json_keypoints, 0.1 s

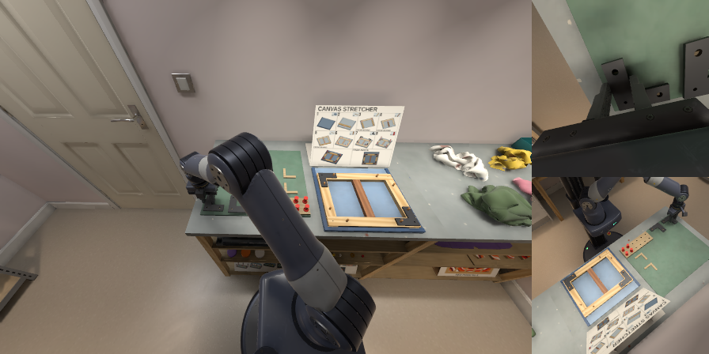R 440 416 29, 0 1 -100, 1 -100 -1, 31. Base. Camera 19 157 681, 65 1 -76, 2 -100 0
{"arm": {"points": [440.5, 414.4, 148.8, 440.2, 441.2, 29.0, 440.6, 389.8, 28.6]}, "base": [0.0, 0.0, 0.000]}

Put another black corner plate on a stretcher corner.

{"arm": {"points": [440.3, 415.1, 149.0, 440.2, 426.0, 29.0, 440.3, 405.4, 28.9]}, "base": [0.1, 0.1, 0.000]}
